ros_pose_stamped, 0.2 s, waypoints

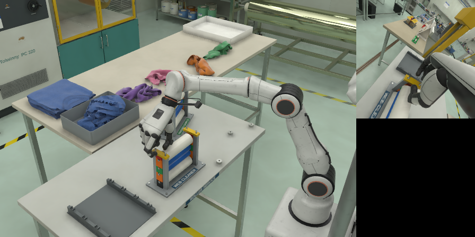R 628 252 185, 0 4 -100, 15 99 3, 19, tips 24 38 155, 24 96 157, 9 61 105, -14 57 94, -30 55 85. Base. Camera -46 1205 1103, 44 -71 -54, -85 -53 0
pose: {position: {x: 0.6283, y: 0.2518, z: 0.1853}, orientation: {x: -0.077, y: -0.997, z: -0.017, w: 0.003}}
gripper: {position: 0.0194}
thumb: {thumb_x: 0.0239, thumb_y: 0.0380, thumb_z: 0.1546}
index: {index_x: 0.0238, index_y: 0.0959, index_z: 0.1569}
middle: {middle_x: 0.0088, middle_y: 0.0615, middle_z: 0.1049}
ring: {ring_x: -0.0142, ring_y: 0.0569, ring_z: 0.0938}
little: {little_x: -0.0301, little_y: 0.0555, little_z: 0.0846}
base: {forward: 0.0000, left: 0.0000, turn_left: 0.000}

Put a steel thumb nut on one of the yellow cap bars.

pose: {position: {x: 0.6249, y: 0.2298, z: 0.2111}, orientation: {x: -0.085, y: -0.996, z: -0.017, w: 0.004}}
gripper: {position: 0.0205}
thumb: {thumb_x: 0.0235, thumb_y: 0.0372, thumb_z: 0.1546}
index: {index_x: 0.0232, index_y: 0.0966, index_z: 0.1568}
middle: {middle_x: 0.0088, middle_y: 0.0616, middle_z: 0.1047}
ring: {ring_x: -0.0143, ring_y: 0.0571, ring_z: 0.0932}
little: {little_x: -0.0295, little_y: 0.0554, little_z: 0.0845}
base: {forward: 0.0002, left: 0.0001, turn_left: 0.000}
